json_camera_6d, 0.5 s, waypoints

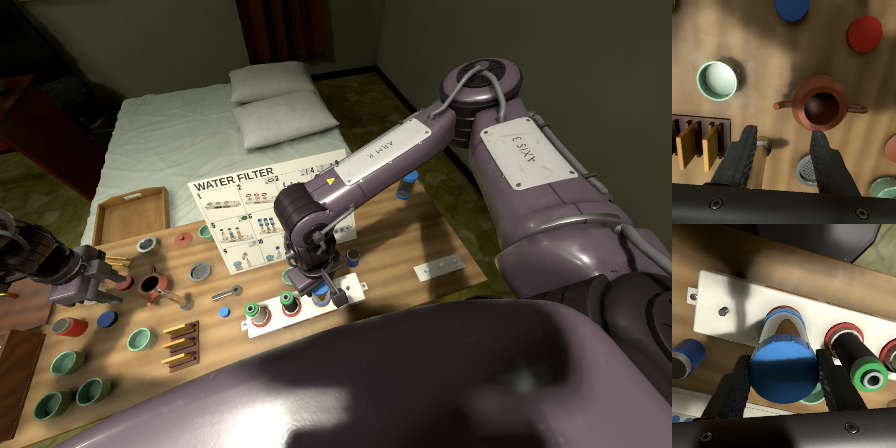R -42 147 570, 0 54 84, -79 52 -34, 52. L -522 156 557, 0 54 84, -31 -80 52, 44. Base. Camera 1484, 0 -54 -84
{"right": {"position": [-0.042, 0.147, 0.570], "rotation": [0.619, 0.662, -0.422, -0.785, 0.520, -0.336], "gripper": 0.052}, "left": {"position": [-0.522, 0.156, 0.557], "rotation": [-0.950, 0.262, -0.172, -0.313, -0.797, 0.516], "gripper": 0.044}, "base": [0.000, 0.000, 0.000]}

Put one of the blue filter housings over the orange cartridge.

{"right": {"position": [-0.042, 0.147, 0.571], "rotation": [0.620, 0.661, -0.423, -0.785, 0.521, -0.336], "gripper": 0.064}, "left": {"position": [-0.522, 0.156, 0.557], "rotation": [-0.950, 0.262, -0.171, -0.313, -0.796, 0.518], "gripper": 0.044}, "base": [-0.001, 0.000, 0.000]}
